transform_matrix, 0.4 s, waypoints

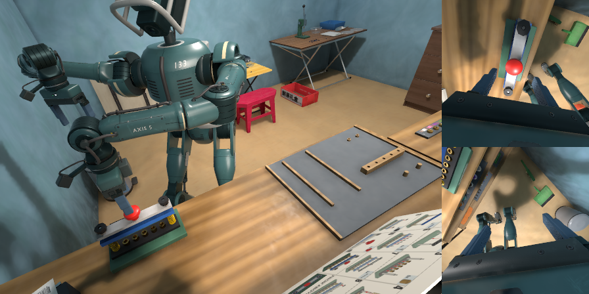R 330 -255 312, 0 0 -100, 0 -100 0, 110. L 536 4 198, 0 0 -100, -79 -62 0, 75. Base. Camera 842 384 623, -76 -24 -60, -20 97 -13
right matrix: 1.000 -0.001 0.002 0.330 -0.001 -1.000 0.000 -0.255 0.002 0.000 -1.000 0.312; gripper: 0.110
left matrix: 0.619 -0.785 -0.001 0.536 -0.785 -0.619 -0.002 0.004 0.001 0.002 -1.000 0.198; gripper: 0.075
base: 0.000 0.000 0.000

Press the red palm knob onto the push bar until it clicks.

right matrix: 1.000 0.000 0.000 0.330 0.000 -1.000 0.000 -0.255 0.000 0.000 -1.000 0.311
left matrix: 0.620 -0.785 -0.005 0.471 -0.785 -0.620 0.001 0.035 -0.004 0.003 -1.000 0.248
